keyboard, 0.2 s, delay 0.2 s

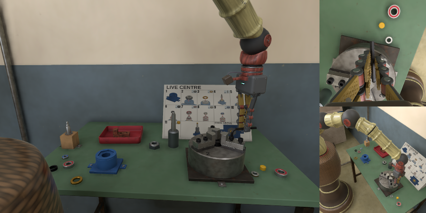R 294 251 615, 2 100 2, 19 2 -98, 6. Base. Camera 1168, 0 28 96, 100 1 0

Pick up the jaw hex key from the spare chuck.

> a1 z16
